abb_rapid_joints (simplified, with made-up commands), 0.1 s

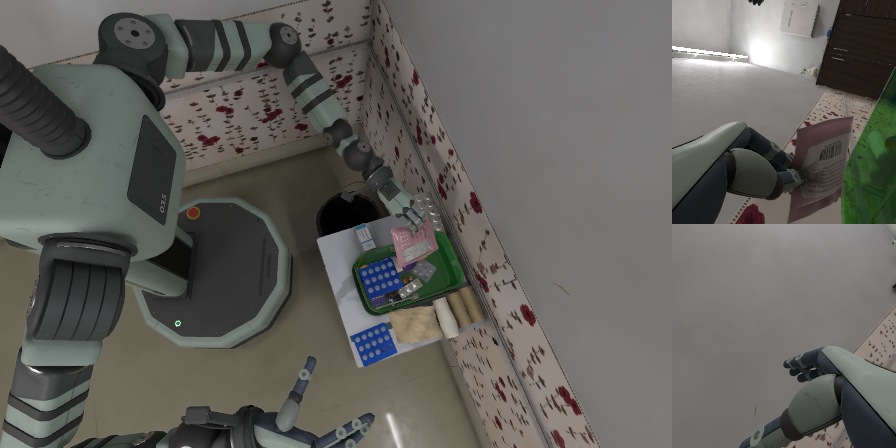R joints 138 129 50 140 9 10 -26, 430 -325 957, 66 74 7, 72 -66 19, 81, tips 13 -10 103, 18 89 104, 3 90 105, -11 90 102. L joints 62 34 81 85 -23 0 -132, 600 -4 683, 66 -44 -61, -20 68 -70, 0, tips 15 -31 105, 17 -44 106, 3 -38 104, -11 -39 103. Torso joints 532. Camera 431 -283 1495, -1 33 -94, 100 1 -1
T_ROB_R: MoveAbsJ [137.6,129.2,50.0,140.4,8.5,9.6,-25.9], v10, fine, tool0;
T_ROB_R: g_MoveTo 80.6;
T_ROB_R: Set_thumb [12.5,-10.3,103.3];
T_ROB_R: Set_index [17.8,89.0,104.3];
T_ROB_R: Set_middle [3.3,89.6,105.3];
T_ROB_R: Set_ring [-10.5,89.9,102.2];
T_ROB_L: MoveAbsJ [62.1,33.8,81.0,84.6,-23.2,-0.4,-131.5], v10, fine, tool0;
T_ROB_L: g_MoveTo 0.0;
T_ROB_L: Set_thumb [15.2,-31.3,105.1];
T_ROB_L: Set_index [17.3,-44.3,106.0];
T_ROB_L: Set_middle [3.4,-37.5,103.7];
T_ROB_L: Set_ring [-10.8,-38.5,102.6];
Set_torso [532.1];

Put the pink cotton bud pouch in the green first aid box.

T_ROB_R: MoveAbsJ [137.5,129.1,50.2,140.5,8.6,9.7,-25.8], v10, fine, tool0;
T_ROB_L: MoveAbsJ [62.9,25.9,80.6,77.2,-20.1,1.7,-131.0], v400, fine, tool0;
T_ROB_L: Set_thumb [13.7,-46.0,99.8];
T_ROB_L: Set_index [17.1,-33.7,101.7];
T_ROB_L: Set_middle [3.9,-37.1,103.3];
T_ROB_L: Set_ring [-10.7,-39.3,102.5];
